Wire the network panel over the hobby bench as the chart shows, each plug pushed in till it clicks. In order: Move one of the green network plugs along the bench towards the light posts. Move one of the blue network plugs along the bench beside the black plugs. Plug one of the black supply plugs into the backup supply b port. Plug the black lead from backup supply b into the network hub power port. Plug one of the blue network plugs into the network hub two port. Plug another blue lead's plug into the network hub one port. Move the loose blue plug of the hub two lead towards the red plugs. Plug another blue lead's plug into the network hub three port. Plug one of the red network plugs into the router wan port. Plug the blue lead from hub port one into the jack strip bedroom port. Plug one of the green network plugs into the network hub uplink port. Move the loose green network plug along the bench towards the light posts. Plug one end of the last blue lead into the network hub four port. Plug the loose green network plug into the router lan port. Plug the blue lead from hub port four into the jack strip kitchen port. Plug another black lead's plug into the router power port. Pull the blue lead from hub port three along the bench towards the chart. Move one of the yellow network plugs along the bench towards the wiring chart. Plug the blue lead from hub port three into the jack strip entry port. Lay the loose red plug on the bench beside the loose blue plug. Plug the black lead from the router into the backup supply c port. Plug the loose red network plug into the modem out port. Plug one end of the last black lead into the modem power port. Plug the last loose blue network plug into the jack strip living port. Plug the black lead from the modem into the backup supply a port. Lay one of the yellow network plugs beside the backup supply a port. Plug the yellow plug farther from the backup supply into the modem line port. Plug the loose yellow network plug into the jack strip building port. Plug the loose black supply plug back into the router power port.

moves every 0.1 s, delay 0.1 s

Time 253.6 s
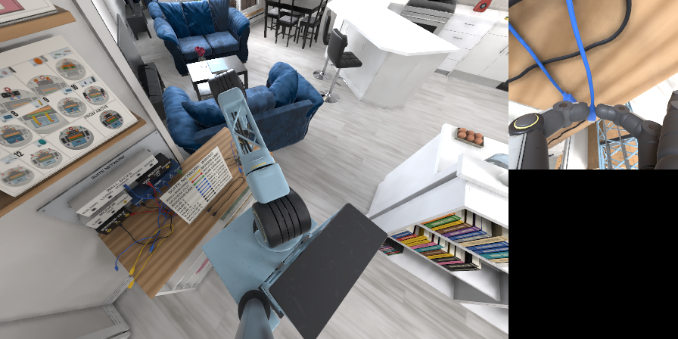C557 R485757432506591460600494502007t500483658i530621660m500513661r470623659e474591404

R496470511502484500500
R493460516503477501500
R491454519504472501500
R487452521504469501500
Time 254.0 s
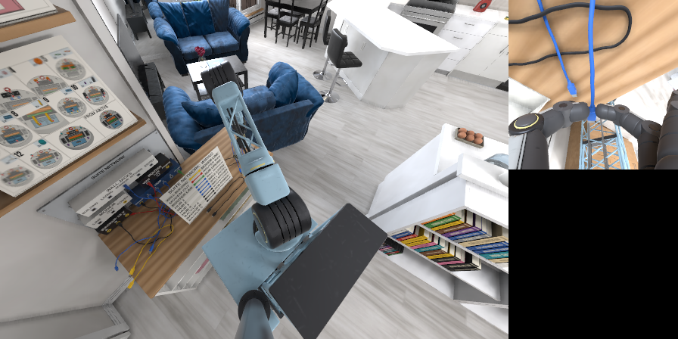C557 R483742438515593467595495529007t500483658i530621660m500513661r470623659e469578397

R484454521503468501500
R481457522503466502500
R480461522503466502500
R478464521502465502500
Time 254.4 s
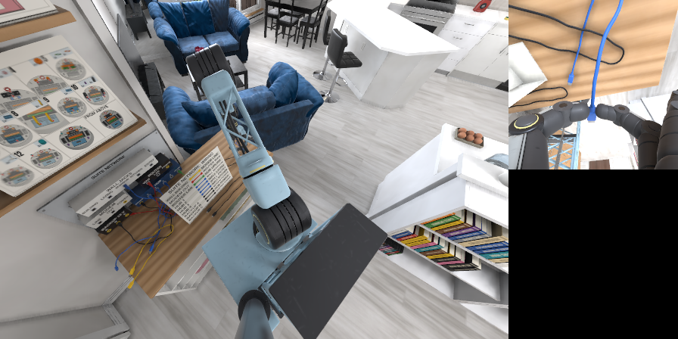C557 R476723448525595482570495571007t500483658i530621660m500513661r470623659e465564388

R476467520502465501500
R474472519501464501500e503481488
R473476518500464502500e506484491
R472480518500464502500e506486493
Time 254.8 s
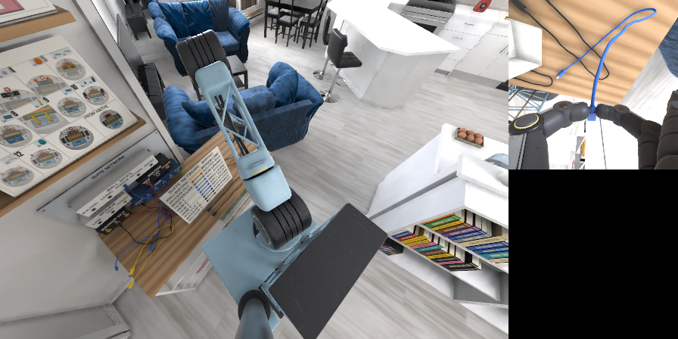C557 R466709457528596499523494597007t500483658i530621660m500513661r470623659e466555383

R470484515500464502500
R469488513500463501500
R470492511500463501500
R470495508500463500500
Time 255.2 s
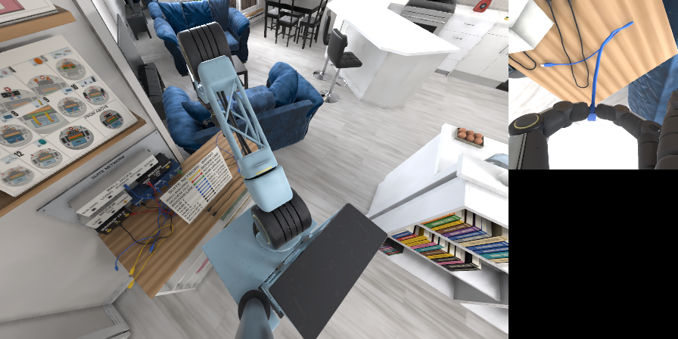C557 R452703464523596513467495594007t500483658i530621660m500513661r470623659e468552382

R470497505500463500500
R469500501499463500500
R470503498499463500500
R471506495500463499500
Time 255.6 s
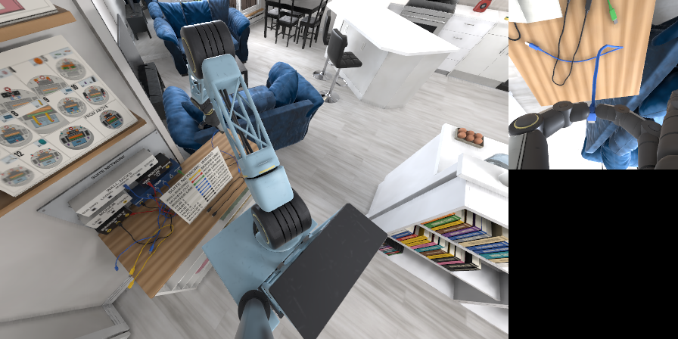C557 R439702466513597522422496562007t500483658i530621660m500513661r470623659e471551383

R471507491501463499500
R471508487501463500500
R473509484501463500500
R473511480501463500500
